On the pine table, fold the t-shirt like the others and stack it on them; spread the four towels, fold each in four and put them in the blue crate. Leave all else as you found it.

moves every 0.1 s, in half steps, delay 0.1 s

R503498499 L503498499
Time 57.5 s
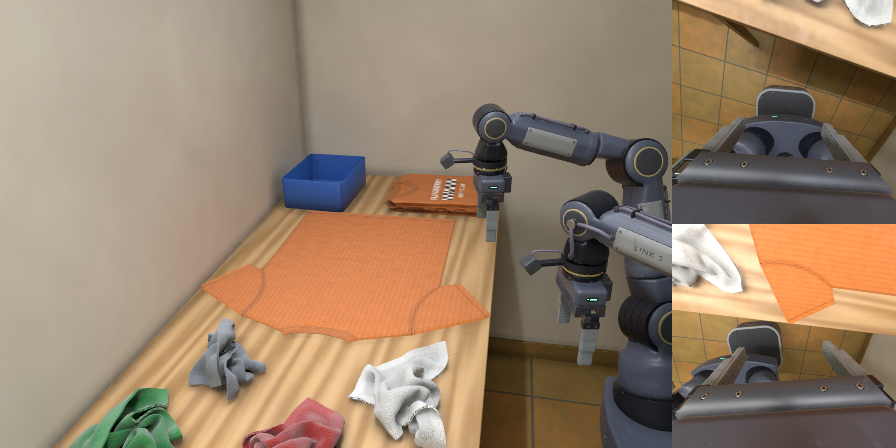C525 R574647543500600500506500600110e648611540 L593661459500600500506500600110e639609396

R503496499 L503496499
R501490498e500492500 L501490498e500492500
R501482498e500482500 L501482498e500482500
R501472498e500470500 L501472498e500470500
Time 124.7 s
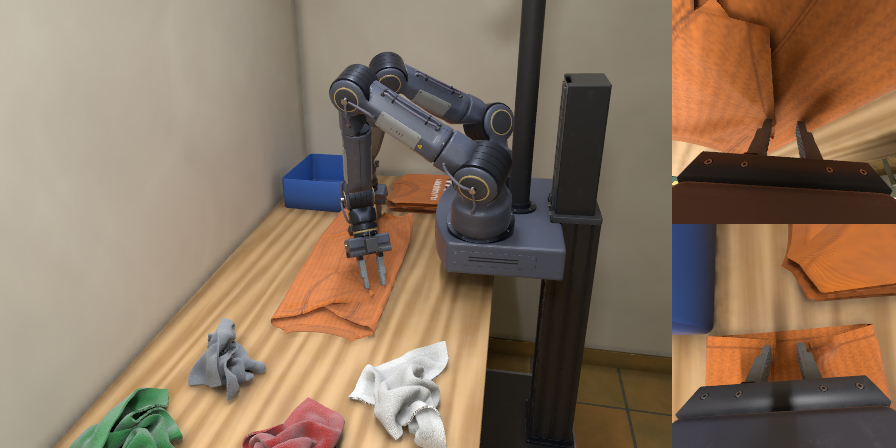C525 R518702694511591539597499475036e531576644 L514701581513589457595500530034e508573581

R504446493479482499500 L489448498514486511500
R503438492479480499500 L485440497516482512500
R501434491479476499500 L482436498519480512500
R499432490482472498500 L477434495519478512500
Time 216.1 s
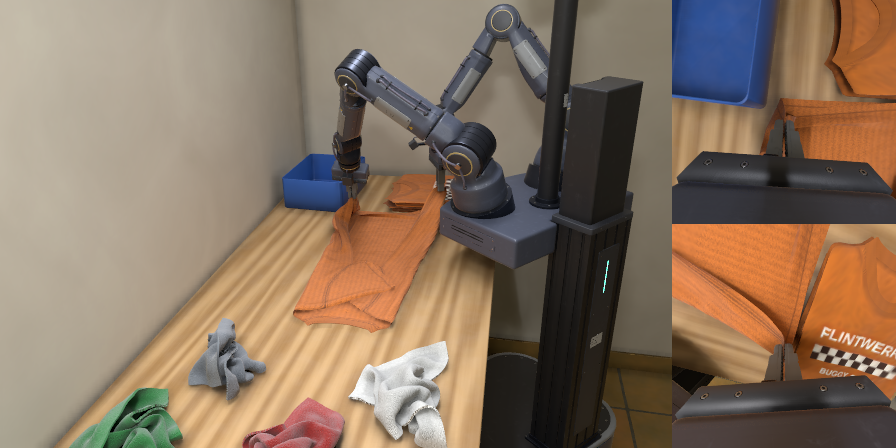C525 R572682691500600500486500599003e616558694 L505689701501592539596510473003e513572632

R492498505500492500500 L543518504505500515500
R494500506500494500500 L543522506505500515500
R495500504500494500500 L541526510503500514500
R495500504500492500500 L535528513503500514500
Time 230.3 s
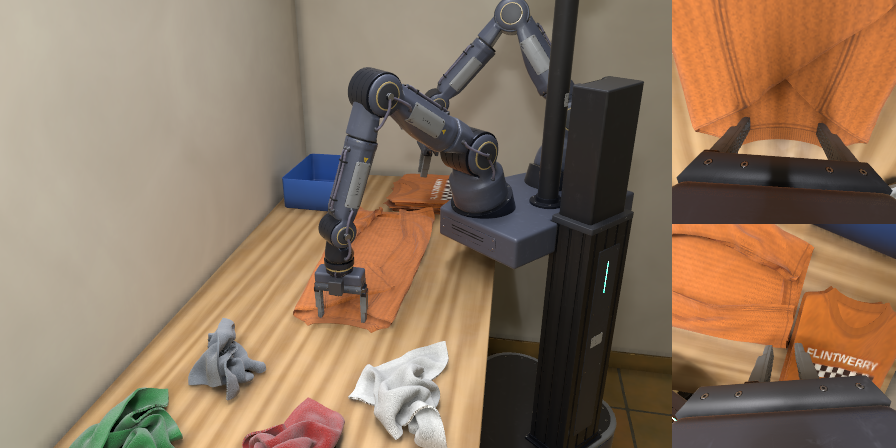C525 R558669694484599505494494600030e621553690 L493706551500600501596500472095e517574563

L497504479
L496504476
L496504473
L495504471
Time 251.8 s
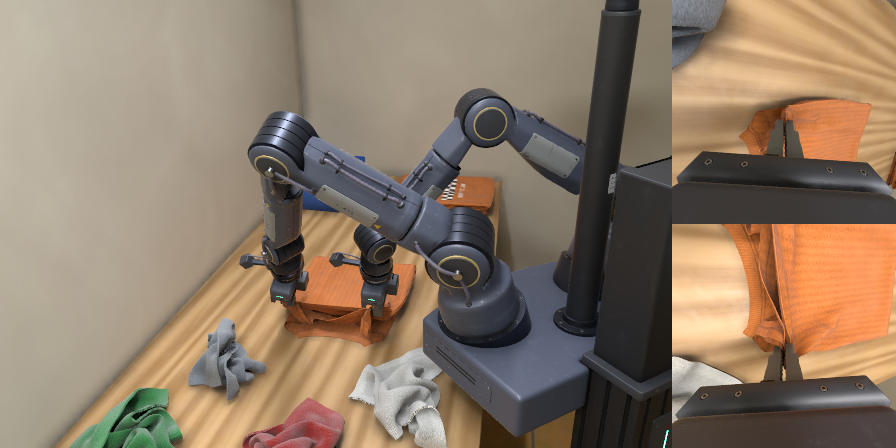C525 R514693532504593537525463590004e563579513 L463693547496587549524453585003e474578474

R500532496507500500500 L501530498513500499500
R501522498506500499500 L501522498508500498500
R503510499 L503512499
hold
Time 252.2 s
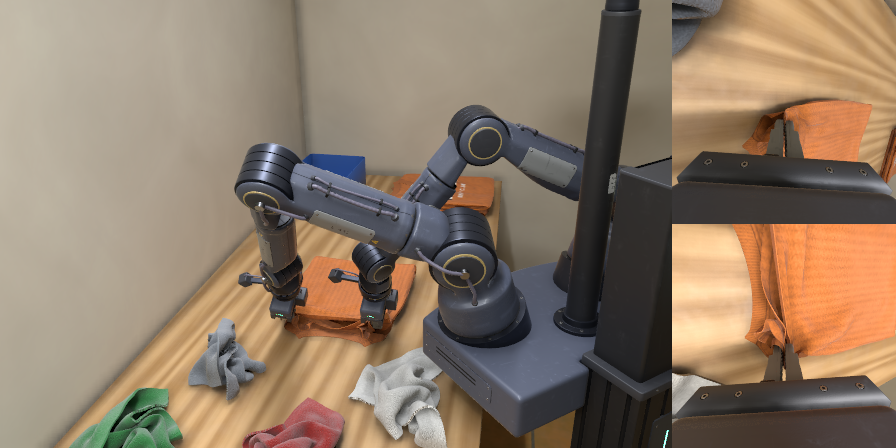C525 R513699532505591541525460588004e560584509 L462699546498584555523447582003e470586469

hold
hold
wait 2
R503500499502500501503 L503500499500500500510
R503502499502500501508 L503502499500500500509
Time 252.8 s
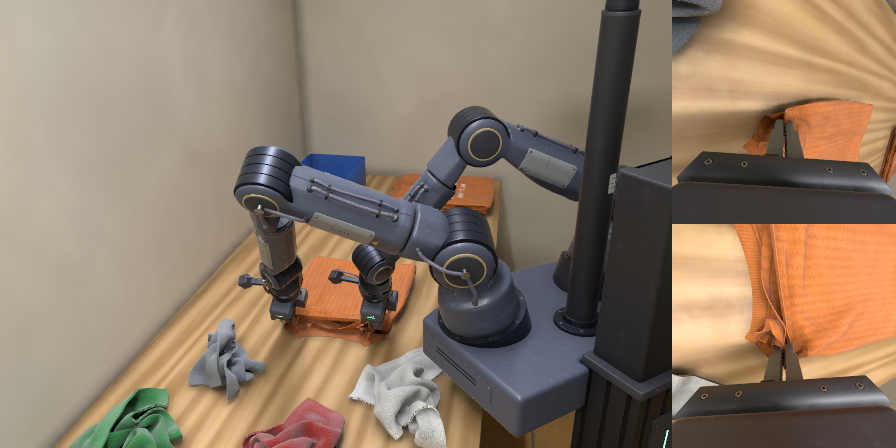C525 R513699532504591541525459588004e560584509 L463699546498584555523447582003e470586469

R501504498 L501502498
R500502496500500500508 L500500496502500501518
R499496490 L499496490
R498488484500500500504 L499488483500500500513
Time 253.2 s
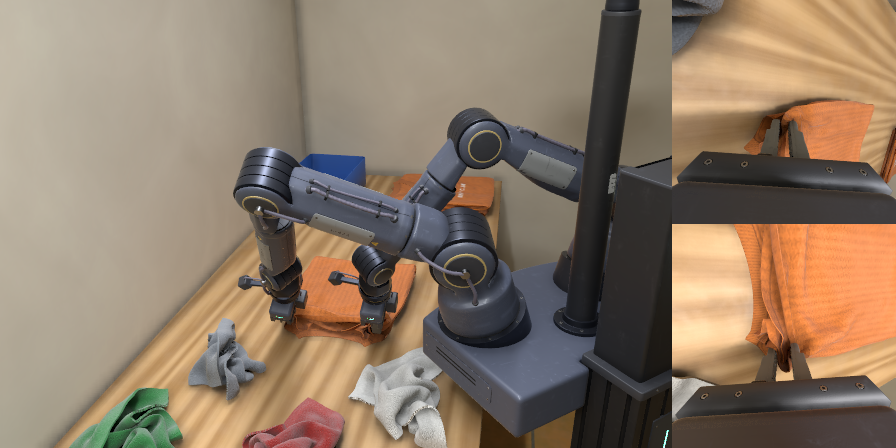C525 R513699531504591541525459588020e560585508 L462700546497583555523447581012e469587468

R492472478 L496474473
R492456476496500500503 L496460469496500500503
R494446480487500501500 L501452477485502497500
R501444491480502501500 L508446488474504495500e531440522
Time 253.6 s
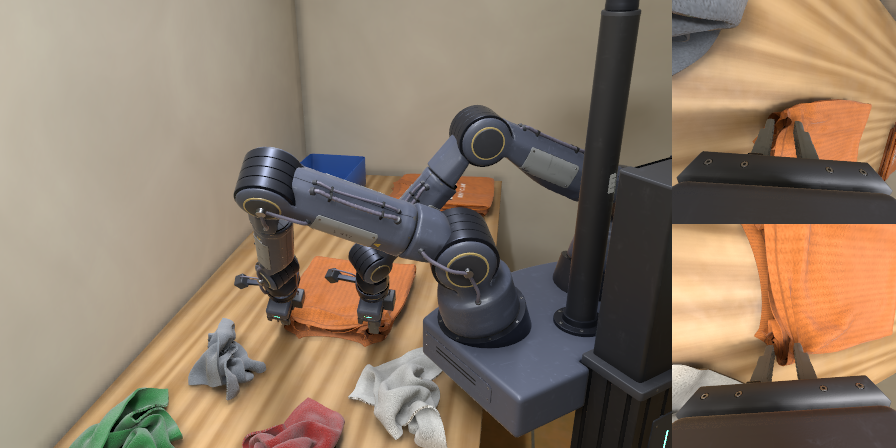C525 R511693527504592539525461589027e563580510 L461694540498585553523449583028e473580463

R507446500477502502500 L513444499469504497500e534440536
R509444504476502501505 L514442500469504497505e537444538
R513442509477502502500 L519440503472504496500
R515446517480502501500 L522444507473504497500
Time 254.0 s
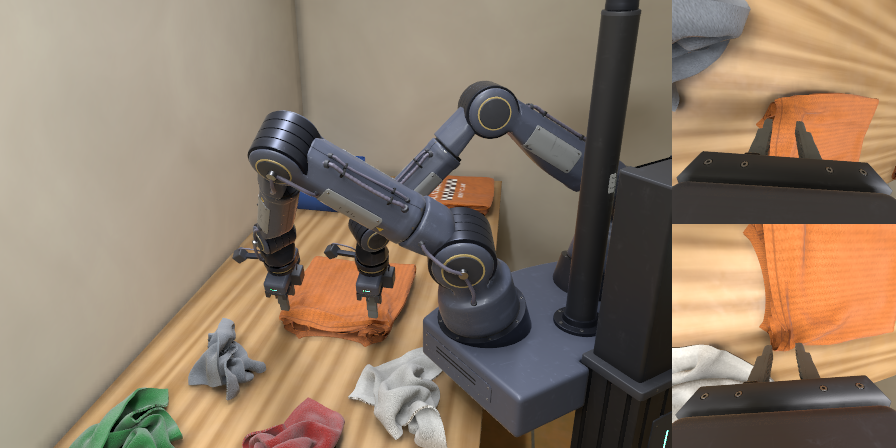C525 R513680528503598522527478594032e569570521 L464681540502595532525468592033e480568470

R517454518483500501500 L521450511478504498500
R516464520486500500500 L520460513482504498500
R514472516490500501500 L517468511487502499500
R511480512493500500503 L512478508491502499500
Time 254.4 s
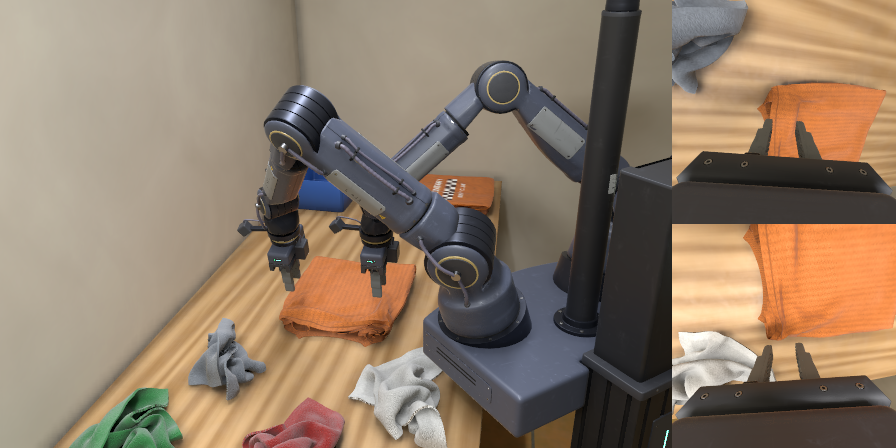C525 R515673531503599512527487595032e575565530 L467673542504598520527480594033e485563476

R507488507 L508488503
L504496500498500499500
L503498499
hold
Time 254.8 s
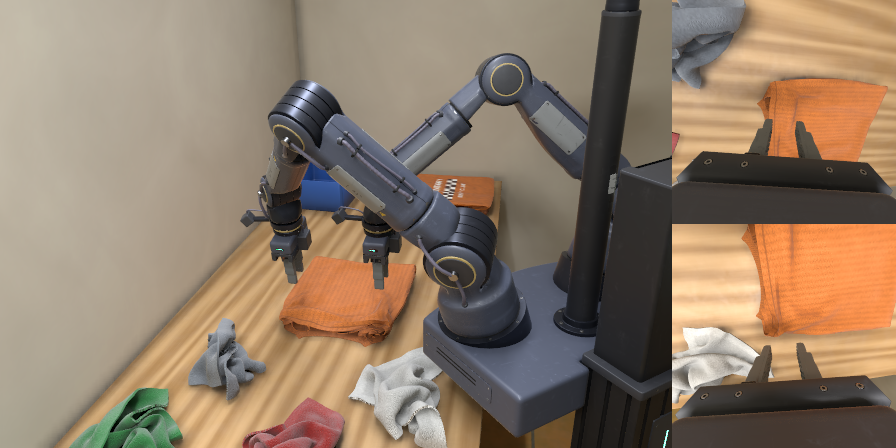C525 R516671532503599510527490596035e576564532 L468671543505598517527483595033e485563476

hold
hold
B503498500
B510494500
B521486499
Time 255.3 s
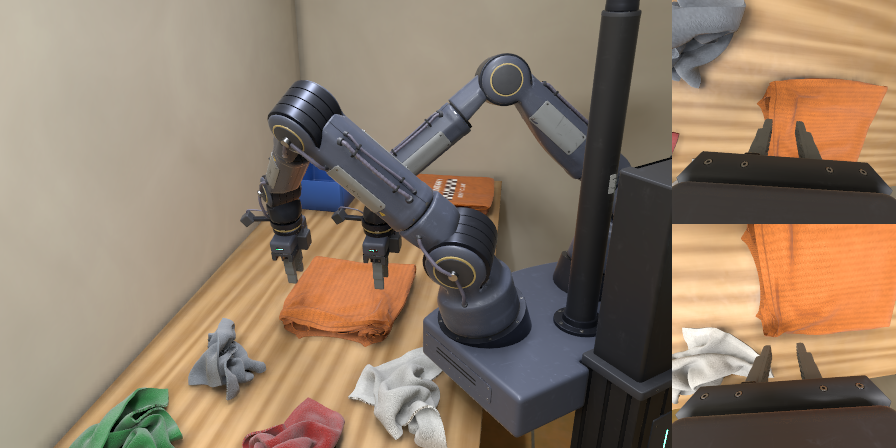C525 R516671534503599510527489596035e576564534 L468671544505598517527482595033e485563478

B533479498
B543473497
R502500504 B549469497
B553466497
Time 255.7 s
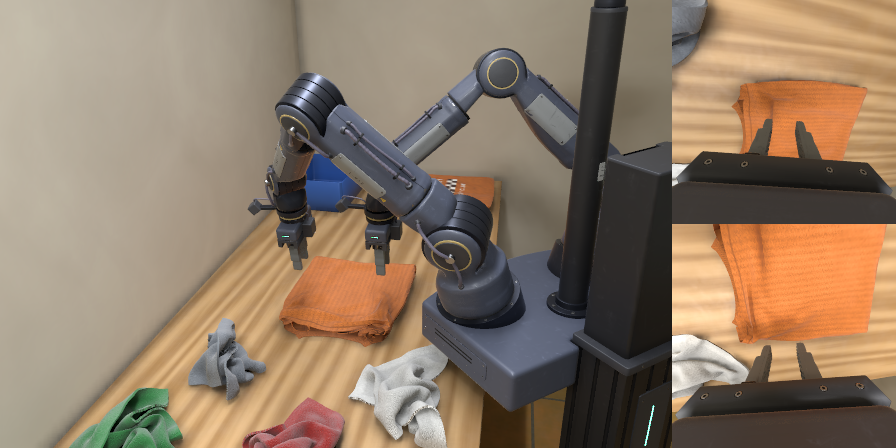C525 R518671554503599510528490596035e578564553 L471671565505598517528483595033e487563498

B556464497
B554466497
B552467497
B546471498
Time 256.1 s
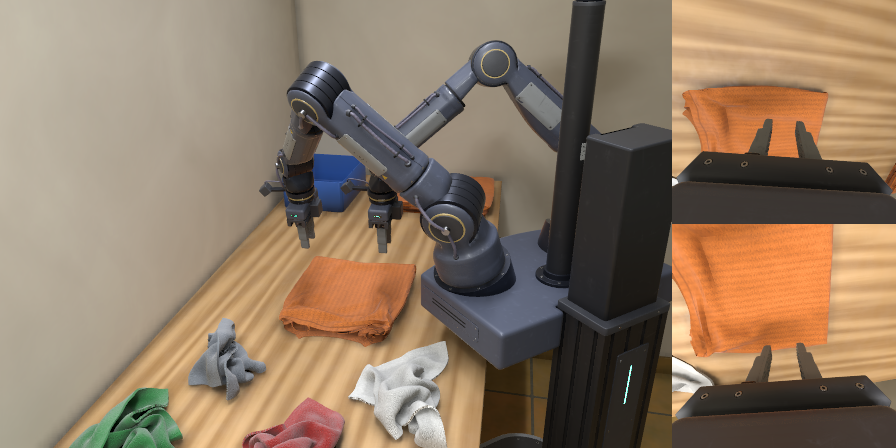C525 R521671581503599510528490595035e581564580 L474671593505598517528483594033e490563525

B538476498
B527483498
B515490499
hold
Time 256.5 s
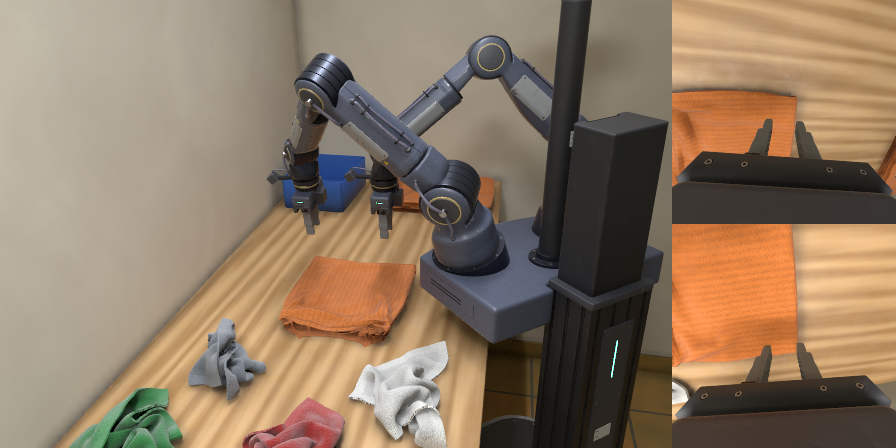C525 R523671596503599510529490595035e583564594 L476671608505599516529483594033e492563540

hold
hold
hold
hold
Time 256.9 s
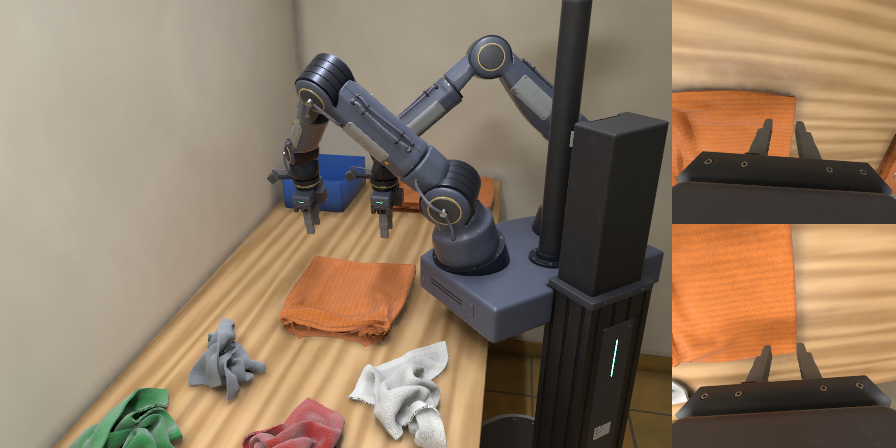C525 R523671595503599510529489595035e583564594 L476671607505598517529482594033e492563540

hold
hold
R506504502498500499500 L506502502497500501500
R508510505496500500500 L510508506494500498503
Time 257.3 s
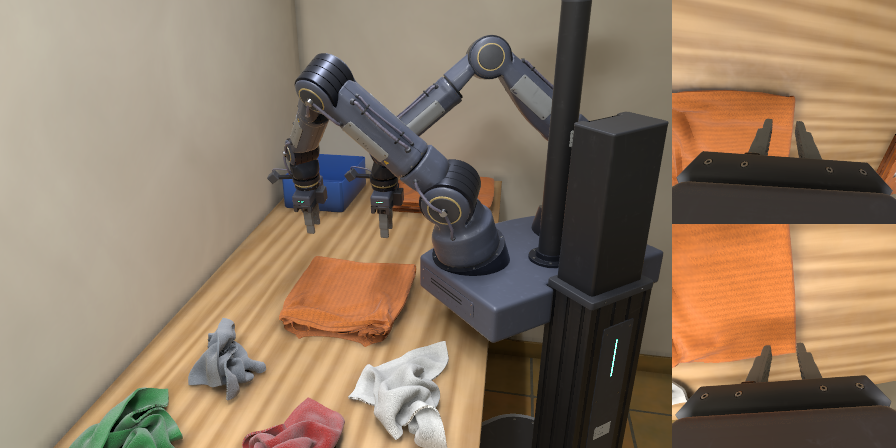C525 R523672595503599510529490595035e583564594 L476671607505599516529483594033e492563541

R511516509492500497500 L514516511492500497500
R511518512491500496500 L517520514489500498504
R513524513491498496500 L519524515488498497500
R513526513488498497503 L518526516485498497500
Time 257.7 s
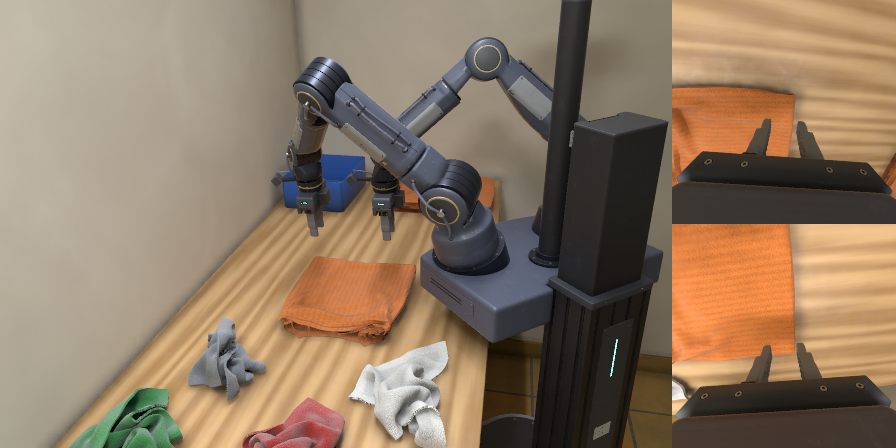C525 R525676598506600504528495596035e582567599 L479676610507599509528489595037e490566547

R514530511486498496500 L519530515485500497500
R514530511486500496500 L519530515483500496500
R512532510489500495500 L519530512484500495500
R512532510486500496500 L517532511484500495503
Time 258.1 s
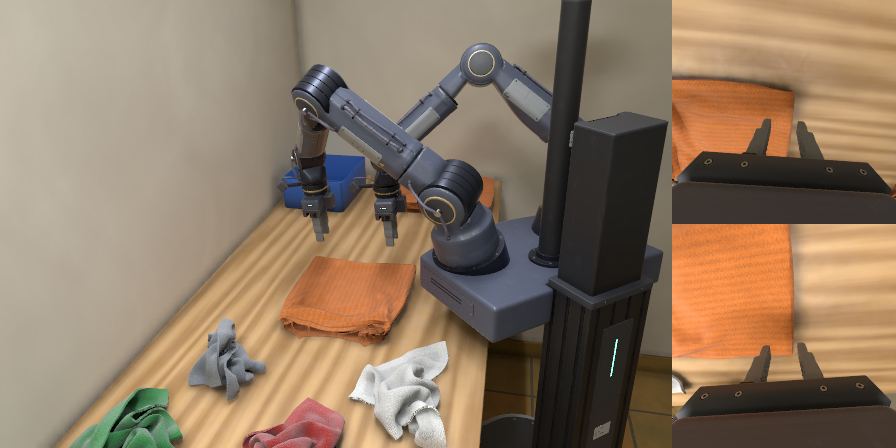C525 R527682600509599494528503596038e581572607 L482682613510599497528500596037e488572557

R512534508486498496500 L513534509483498496500
R510534506486498496500 L513534509483498496504
R509536504487498494503 L511534505483500496500
R509536501487500494500 L511534502483500496500
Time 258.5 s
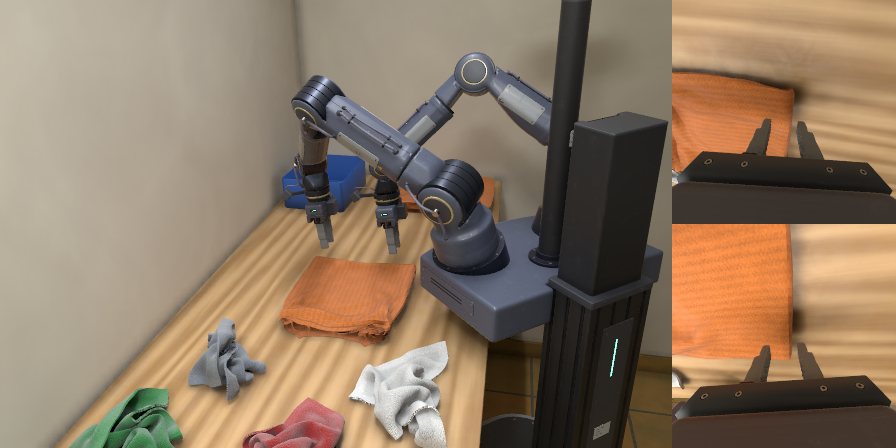C525 R529690602513598484527512596038e580579614 L484690615513598486527510596041e487580566

R506536499488500497500 L507536500485500497500
R506538499489500498500 L506538499489500498500
R503538499494500498500 L504538498494500498500e489538517
R503536499 L501536498
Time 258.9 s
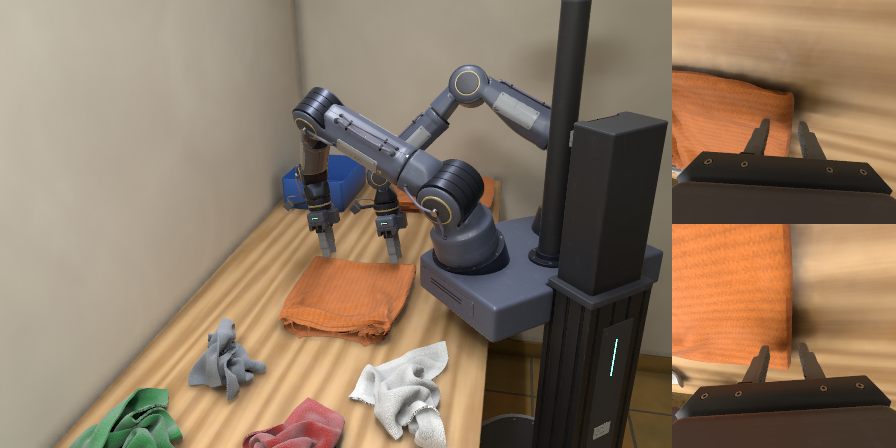C525 R530698602515596477527518595041e578586618 L485698615515596478527518595041e486587572

R501534498 L501534498
R503528499 L503526499
R503522499 L503520499
R503514499 L501514498
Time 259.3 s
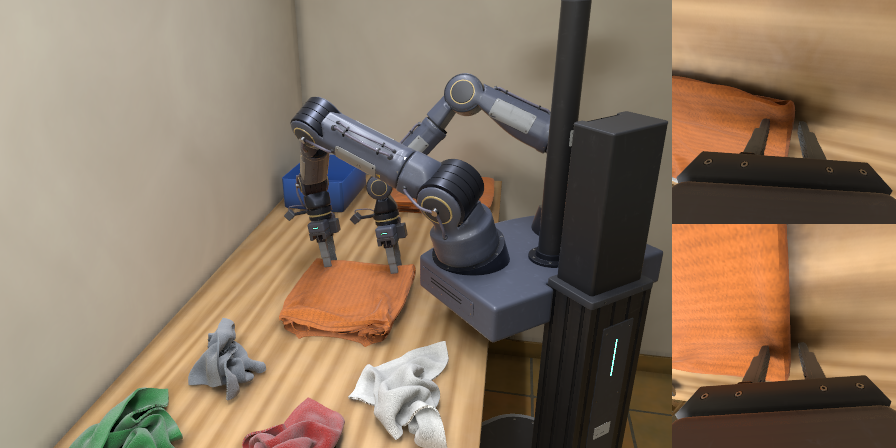C525 R530704602515596477527518595041e576591618 L485704615515596477527518595041e485592573

R503508499 L501508498
hold
hold
hold
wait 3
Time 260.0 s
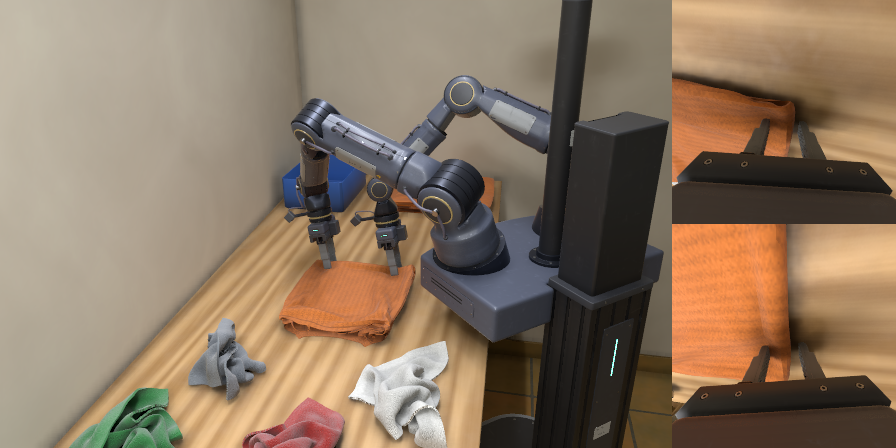C525 R530704602515596477527518595041e575591618 L485704615515596477527518595040e485592574

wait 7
R503504499500500500497 L503504499500500500497
hold
R503504499500500500494 L504504498500500500495
R501504498 L502504497
R501502498497500501496 L503502495499500502496
R502502497 L502502494496500502500
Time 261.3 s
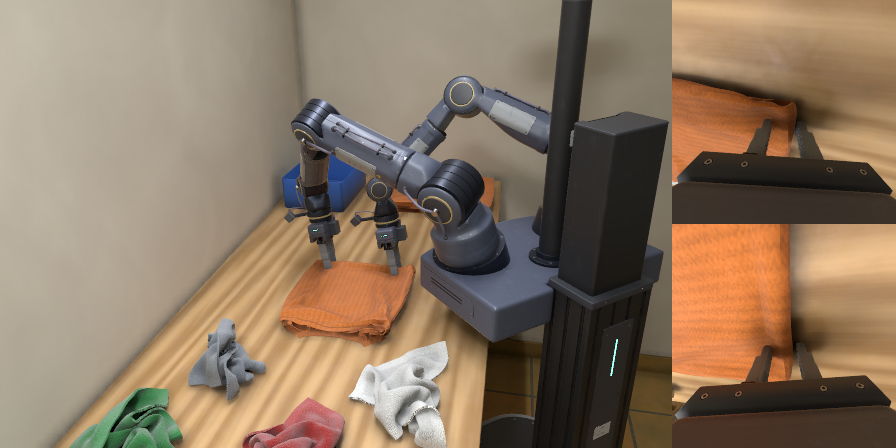C525 R530705602515596476527519594032e575592618 L485705615515596477527519594032e485592574

R502502497497500501497 L503502495496500502496
R502502494497500501500 L502502494496500500500
R500502496496500502496 L502502494496500500496
R502502494496500502500 L502502494494500501500
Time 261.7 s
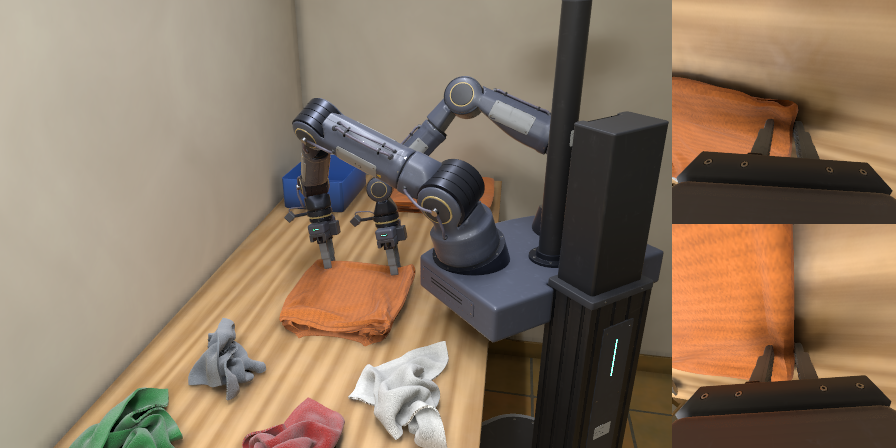C525 R529705601514595474527522594025e576592620 L485705614514595474527522594026e485593575

R502502497494500501497 L502502494496500502496
R503502495494500501500 L502502494496500502500
R503502495494500501496 L502504494494500501496
R502502494493500503500 L502502494492500502500
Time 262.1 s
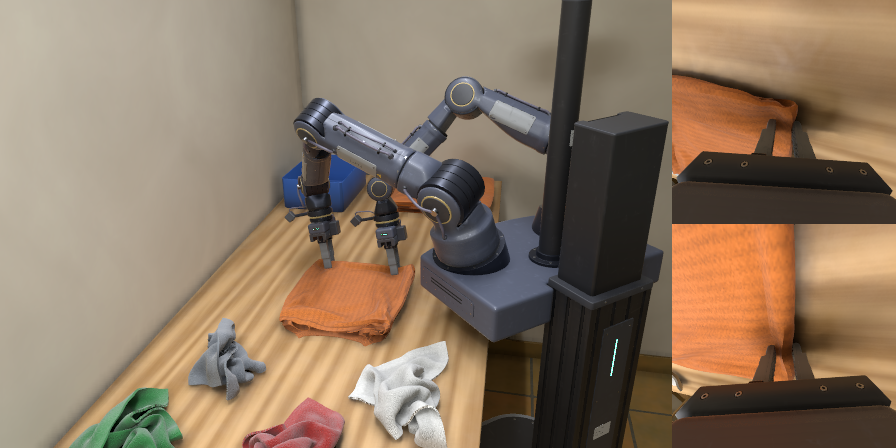C525 R529704600513595470526526593020e577593622 L485704613513595470526526593020e486593577

R500502496493500503495 L502502494492500502496
R502502494492500502500 L502504494492500502500
R502502494492500502492 L502504494492500502492
R502502494489500502492 L500502493491500503492
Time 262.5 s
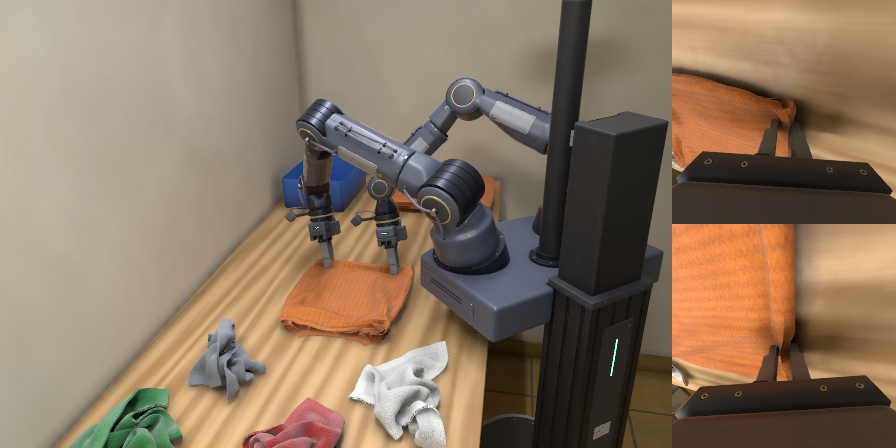C525 R529704600511593465526532591011e578595624 L484704613512593465526531591012e487594579

R503504492488500504494 L501502491488500504494
R504504493486500503495 L500502493485500505494
R503506495486500503500 L502504494485500505500
hold
